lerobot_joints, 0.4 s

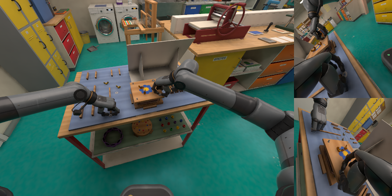R joints 48 56 -48 114 66 -60 10, 576 -80 74, 1 0 -100, 63 78 1, 5, tips 17 30 108, 25 58 109, 6 45 64, -14 43 56. L joints 52 85 -66 122 106 -42 -37, 483 193 11, 0 0 -100, -26 96 0, 5, tips 17 -30 107, 25 -58 109, 6 -45 63, -14 -43 56. Torso joints 567. Base. Head 0 47. Camera 129 -1 522, 68 -1 -73, -1 -100 0
{"right_j1.pos": 47.8, "right_j2.pos": 55.9, "right_j3.pos": -48.2, "right_j4.pos": 113.7, "right_j5.pos": 66.3, "right_j6.pos": -60.4, "right_j7.pos": 10.2, "right_grip.pos": 5, "right_thumb_x.pos": 17.1, "right_thumb_y.pos": 30.0, "right_thumb_z.pos": 107.5, "right_index_x.pos": 25.0, "right_index_y.pos": 58.4, "right_index_z.pos": 109.3, "right_middle_x.pos": 5.6, "right_middle_y.pos": 44.8, "right_middle_z.pos": 63.8, "right_ring_x.pos": -13.6, "right_ring_y.pos": 43.0, "right_ring_z.pos": 56.0, "left_j1.pos": 52.3, "left_j2.pos": 85.0, "left_j3.pos": -66.2, "left_j4.pos": 122.0, "left_j5.pos": 105.9, "left_j6.pos": -41.6, "left_j7.pos": -37.3, "left_grip.pos": 6, "left_thumb_x.pos": 17.2, "left_thumb_y.pos": -29.8, "left_thumb_z.pos": 107.5, "left_index_x.pos": 25.0, "left_index_y.pos": -58.2, "left_index_z.pos": 109.0, "left_middle_x.pos": 5.6, "left_middle_y.pos": -45.0, "left_middle_z.pos": 63.3, "left_ring_x.pos": -13.6, "left_ring_y.pos": -43.2, "left_ring_z.pos": 56.1, "t1.pos": 567.1, "forward.pos": 0.0, "left.pos": 0.0, "turn_left.pos": 0.0, "pan.pos": -0.5, "tilt.pos": 46.9}

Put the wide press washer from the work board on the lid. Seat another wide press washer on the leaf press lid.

{"right_j1.pos": 48.0, "right_j2.pos": 55.8, "right_j3.pos": -48.4, "right_j4.pos": 113.5, "right_j5.pos": 66.5, "right_j6.pos": -60.7, "right_j7.pos": 10.2, "right_grip.pos": 9, "right_thumb_x.pos": 17.1, "right_thumb_y.pos": 27.1, "right_thumb_z.pos": 107.5, "right_index_x.pos": 25.0, "right_index_y.pos": 60.8, "right_index_z.pos": 109.2, "right_middle_x.pos": 5.6, "right_middle_y.pos": 44.4, "right_middle_z.pos": 63.8, "right_ring_x.pos": -13.4, "right_ring_y.pos": 42.6, "right_ring_z.pos": 56.4, "left_j1.pos": 54.3, "left_j2.pos": 85.7, "left_j3.pos": -64.3, "left_j4.pos": 122.6, "left_j5.pos": 107.4, "left_j6.pos": -44.3, "left_j7.pos": -35.7, "left_grip.pos": 0, "left_thumb_x.pos": 18.5, "left_thumb_y.pos": -38.9, "left_thumb_z.pos": 103.9, "left_index_x.pos": 24.0, "left_index_y.pos": -48.5, "left_index_z.pos": 103.8, "left_middle_x.pos": 5.6, "left_middle_y.pos": -45.1, "left_middle_z.pos": 63.3, "left_ring_x.pos": -13.5, "left_ring_y.pos": -43.3, "left_ring_z.pos": 56.0, "t1.pos": 566.9, "forward.pos": 0.0, "left.pos": 0.0, "turn_left.pos": 0.0, "pan.pos": -0.3, "tilt.pos": 46.9}
